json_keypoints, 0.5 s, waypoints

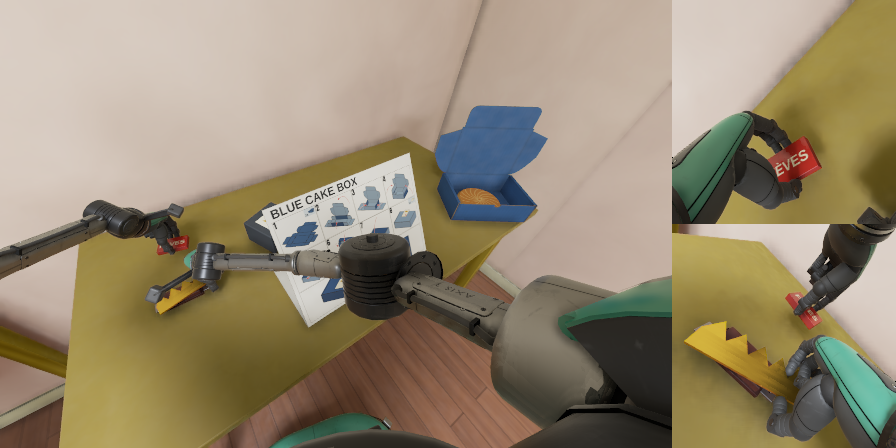R 551 182 17, 9 4 -100, 88 46 9, 17, tips 17 23 106, 17 67 108, 6 44 74, -10 40 66, -21 39 60. L 672 264 61, 0 -1 -100, -100 -3 0, 40, tips 15 -19 124, 24 -73 125, 6 -74 125, -10 -43 56, -22 -42 51. Base. Head -18 42. Camera 106 -25 591, 67 -23 -71, -31 -95 2
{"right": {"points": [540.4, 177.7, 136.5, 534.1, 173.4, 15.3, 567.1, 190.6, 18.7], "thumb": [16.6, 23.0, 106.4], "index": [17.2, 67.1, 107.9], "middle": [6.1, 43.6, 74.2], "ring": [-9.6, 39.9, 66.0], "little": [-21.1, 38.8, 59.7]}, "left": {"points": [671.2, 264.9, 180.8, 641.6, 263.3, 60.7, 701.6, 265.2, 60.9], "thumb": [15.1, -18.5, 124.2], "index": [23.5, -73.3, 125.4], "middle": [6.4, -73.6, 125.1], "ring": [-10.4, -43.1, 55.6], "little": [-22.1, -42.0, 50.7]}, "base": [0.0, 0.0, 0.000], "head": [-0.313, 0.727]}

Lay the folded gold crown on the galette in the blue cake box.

{"right": {"points": [541.1, 177.5, 174.4, 542.4, 177.2, 54.0, 560.1, 186.2, 55.9], "thumb": [17.7, 30.1, 105.0], "index": [18.3, 59.8, 105.4], "middle": [6.1, 43.6, 68.4], "ring": [-9.5, 39.9, 61.3], "little": [-20.1, 39.9, 54.3]}, "left": {"points": [671.2, 264.8, 181.1, 649.1, 263.4, 61.0, 694.1, 264.9, 61.1], "thumb": [16.0, -30.8, 122.2], "index": [22.7, -66.8, 124.3], "middle": [6.1, -67.6, 123.9], "ring": [-10.6, -43.4, 55.5], "little": [-21.7, -42.0, 50.6]}}
